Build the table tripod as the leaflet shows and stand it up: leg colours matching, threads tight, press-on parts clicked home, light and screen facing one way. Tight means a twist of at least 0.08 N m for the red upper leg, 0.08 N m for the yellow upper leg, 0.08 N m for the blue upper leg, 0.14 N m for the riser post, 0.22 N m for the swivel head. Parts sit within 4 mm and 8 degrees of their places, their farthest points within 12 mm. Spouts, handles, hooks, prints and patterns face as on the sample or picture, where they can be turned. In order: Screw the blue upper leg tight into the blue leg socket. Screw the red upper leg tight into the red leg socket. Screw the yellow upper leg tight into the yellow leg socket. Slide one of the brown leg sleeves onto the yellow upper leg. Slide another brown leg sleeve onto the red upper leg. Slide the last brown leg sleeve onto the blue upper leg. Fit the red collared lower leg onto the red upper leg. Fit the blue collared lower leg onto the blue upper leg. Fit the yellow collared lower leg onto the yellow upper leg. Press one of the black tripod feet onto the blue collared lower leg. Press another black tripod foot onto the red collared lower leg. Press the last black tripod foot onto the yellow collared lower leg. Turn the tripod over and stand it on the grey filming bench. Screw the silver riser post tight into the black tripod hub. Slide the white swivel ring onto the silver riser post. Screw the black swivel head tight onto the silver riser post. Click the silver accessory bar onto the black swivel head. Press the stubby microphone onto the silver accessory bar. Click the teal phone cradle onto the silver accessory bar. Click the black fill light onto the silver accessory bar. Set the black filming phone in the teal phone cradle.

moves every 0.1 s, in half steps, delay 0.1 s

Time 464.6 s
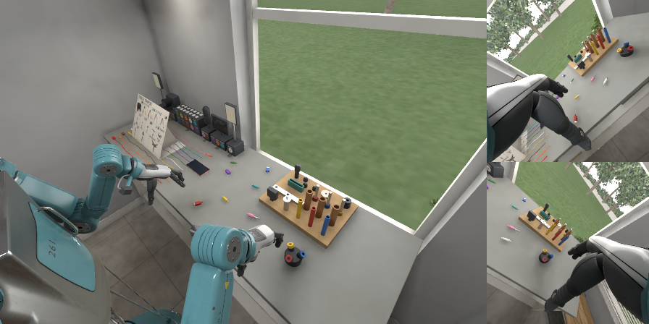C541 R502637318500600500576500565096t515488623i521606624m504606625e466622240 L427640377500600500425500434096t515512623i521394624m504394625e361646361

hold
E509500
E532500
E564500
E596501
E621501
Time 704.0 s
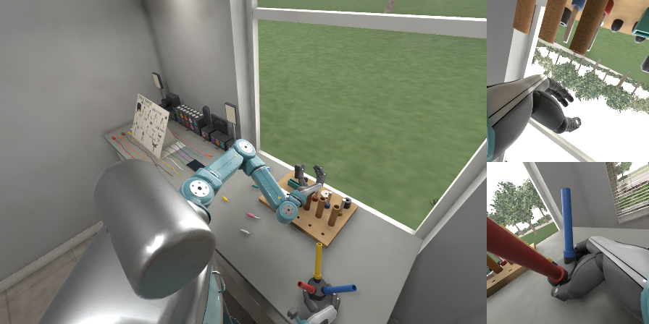C541 R551712325505536593600500495060t515509624i523585626m507583625e500674218 L557657419505469595401486501036t515478624i524427625m506427625e489638422

Rt501521498m500490498 L492544552411480468500t500502500i500499500
L496542539411478468500
L499538520411478468500
L500530503413478470500
L504518483411478471500
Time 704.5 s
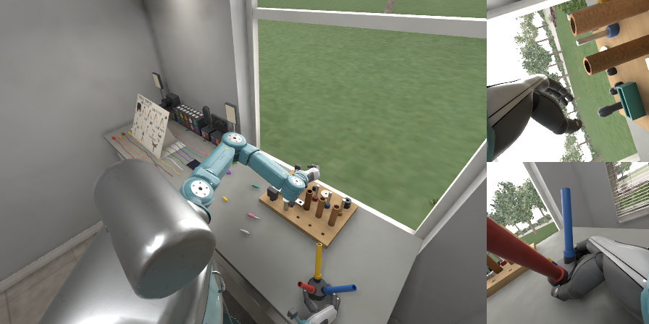C541 R551712325505536593600500495060t515509624i523585626m507583625e500674218 L555671429489550586402510481041t515481624i524425625m506425625e481632426

Rt501522497i500490499m500489498 L506508466410478473500
L508500451413480475500
L509496444420482479500
Rt500521498 L509496447435484484500
Rt500520498i499491500m499490499 L508496454448488487500
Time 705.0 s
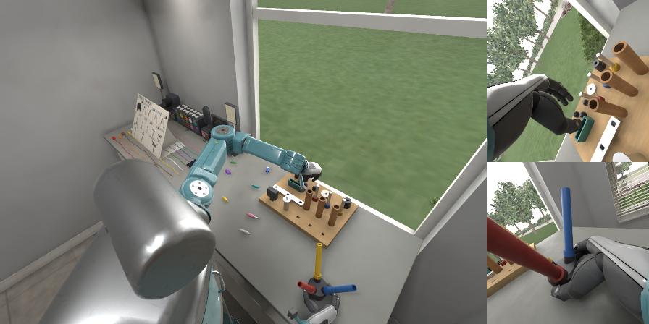C541 R551712325505536593600500495060t515509624i524585625m507583625e500674218 L557674416495597524411507456041t515481624i524425625m506425625e473625429

Rt500518499i499492500m499491499 L505498467464494493500
L501504480480496496500
L501506490491498498500
Rt501521497i499490499m500489498 L500504497497500500500
Rt501524497i499489500m500488498
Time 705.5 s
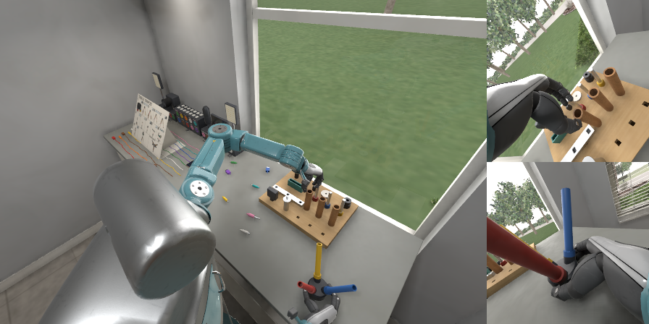C541 R551712325505536593600500495060t515509624i524585626m506584625e501674218 L558674408500600500413500450041t515481624i524425625m506425625e471623429

Rt502527496i499487499m500487497
Rt501525497i499488500m500488498
Rt501524497i499489499 L502506501
Rt501523497 L502512501
L500524500
Ri499490499m500489498 L500534500
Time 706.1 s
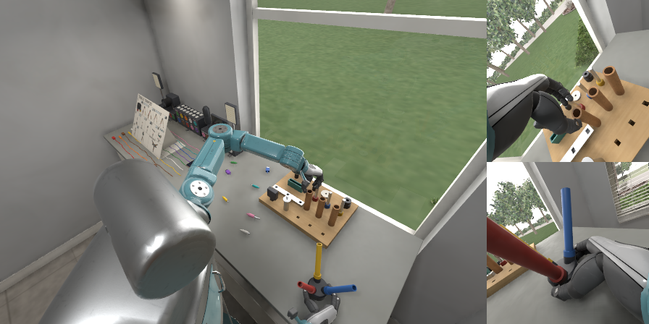C541 R551712325505536593600500495060t515509624i523585626m507583625e500674218 L559675408500600500413500450041t515481624i524425625m506425625e471623429

Rt501522497 L502538501
L502536501498500499500
Rt501521498i500491500m499490499 L500530500t500495500i500505500m500504500
Rt501520498 L500518500
Li500505500m500504500
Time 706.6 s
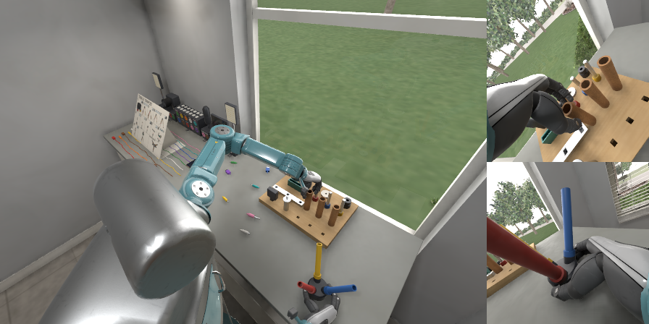C541 R551712325505536593600500495060t515509624i524585625m507583625e501674218 L559685408500600499413500450036t515479624i524428625m506427625e472625429

Rt501519498 L500502500t500496500i500505500m500504500
Li500505500m500504500
Lt500497500i500505500m500504500
Rt501520498 Lt500496500i500505500m500504500
Li500505500m500504500
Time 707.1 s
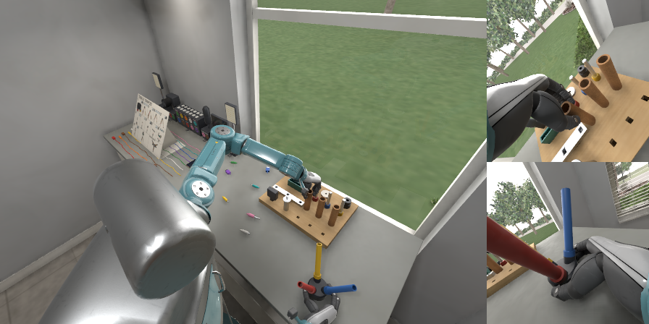C541 R551712325505536593600500495060t515509624i524585626m506583625e500674218 L559685408500600499413500450024t515474624i524436625m506433625e472625429

Lt500499500i500505500m500504500
L500496500t500501500i500500499m500505500
L500488500t500495499i499502499m500501500
L500478500t501487497i499504499m500502499
L500468500t501484496i499507499m500503498
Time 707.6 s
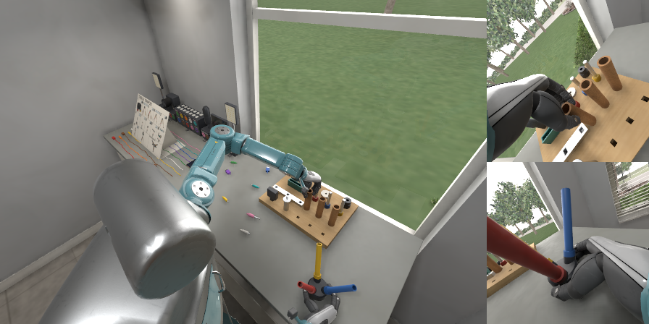C541 R551712325505536593600500495060t515509624i524585626m506583625e500674218 L559684408500600500413500450022t515474625i524438625m506437626e472625429

L500462500t501489497i499506498
L500466500i499508498m500506498
L500476500t501490498
L500488500t501489498
L500494500
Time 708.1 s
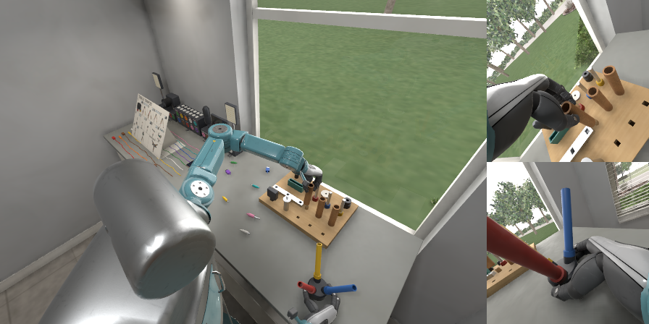C541 R551712325505536593600500495060t515509624i524585626m506583625e500674218 L559676408500600500413500450019t515472624i524439626m507437625e471623429

Lt501487497
hold
hold
L500496494497502500500
L499492486494506500500
L496482470491512498500
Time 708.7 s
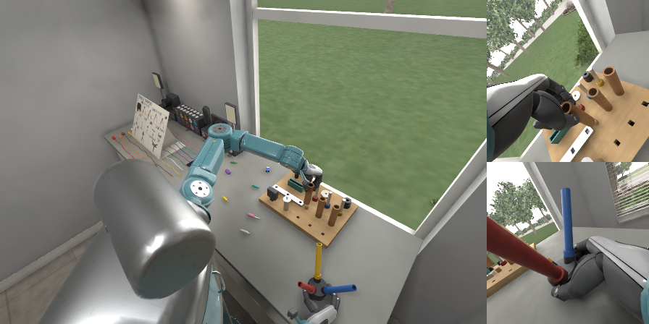C541 R551712325505536593600500495060t515509624i524585626m506583625e500674218 L559675408500600499413500451019t515472625i524439626m507437625e471623429

L495472454485518495500
L493462438478524495500t502487497
L492454424471530494500
L491446413470534492500
L490444407467536493500t502485496i498508497m499506497
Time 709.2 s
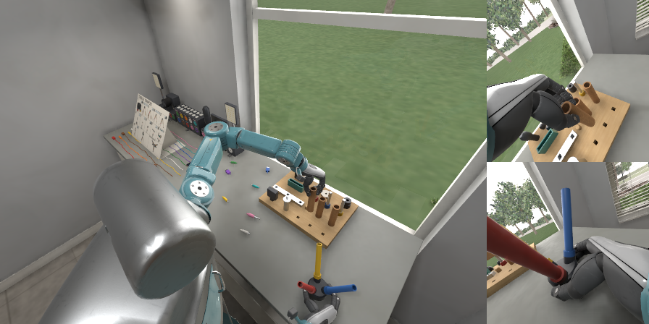C541 R551712325505536593600500495060t515509624i524585626m506583625e500674218 L557667393503598482405497468019t515472625i524439626m507437625e468621429

L490448407467534493500t502484495i498509497m499507497
L491454413470532492500
L493468423474528493500m500506498
L495482435478522495500
L498496451485516495500
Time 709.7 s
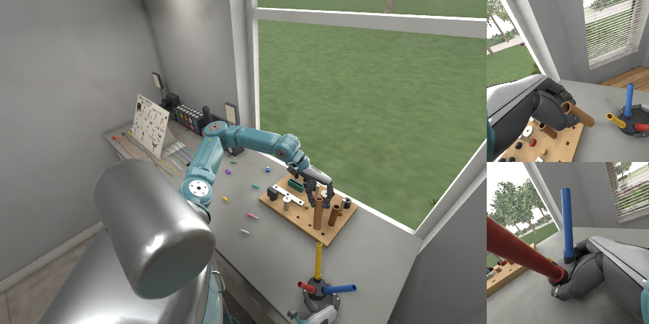C541 R551712325505536593600500495060t515509624i524585626m506584625e500674218 L555654369500590456400499499019t515471624i524439626m506437625e469621429

L497506466491510498500
L497512479
L498512490
L500508497
L501504498
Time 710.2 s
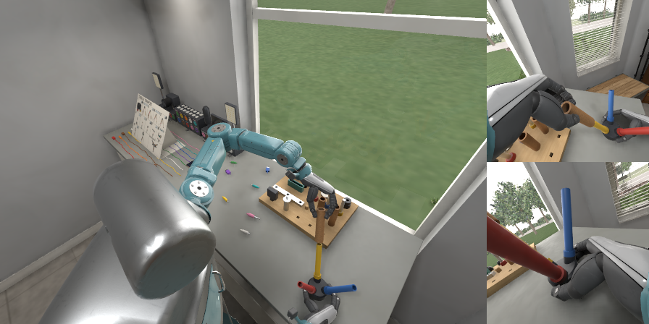C541 R551712325505536593600500495060t515509624i524585626m506584625e500674218 L554655360497586449400501507019t515471624i524439626m506437625e472622429

hold
hold
hold
L500502500
L498504499498500499500
L498506496
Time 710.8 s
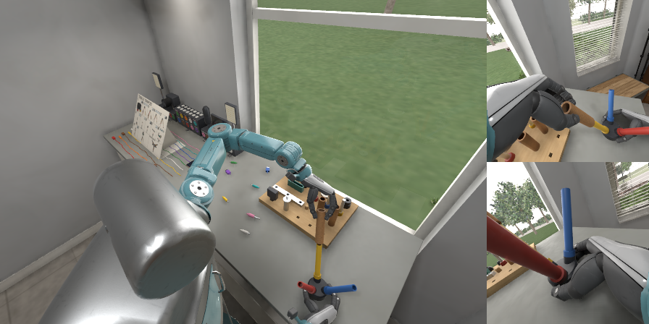C541 R551712325505536593600500495060t515509624i524585626m506584625e500674218 L554655360498586449400501507019t515471624i524439626m506437625e472623429

L498508496
L500508494
L501508496
L500506497
hold
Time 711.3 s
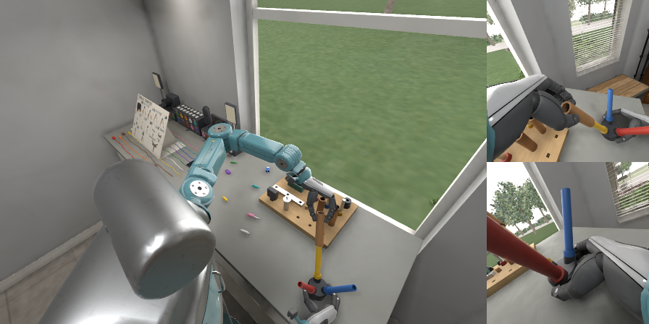C541 R551712325505536593600500495060t515509624i524585626m506584625e500674218 L554657359498586449400502507019t515471624i524439626m506437625e472623429

L500502500
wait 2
Ri498490499m500490498
hold
L500508494
L499518489
